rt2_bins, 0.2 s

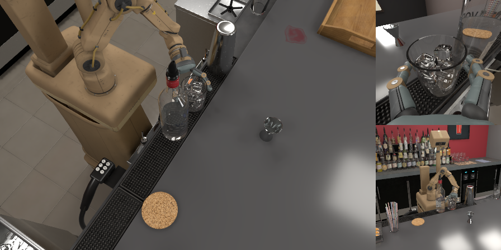R 400 77 64, 76 -61 -24, -63 -78 0, 96, tips 0 -55 122, 10 55 123, -10 55 123. Camera 616 -349 797, -21 39 -90, 86 51 2

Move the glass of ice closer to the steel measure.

0 130 126 127 128 128 128 25 128 128 128 128 128 128 128 128 128
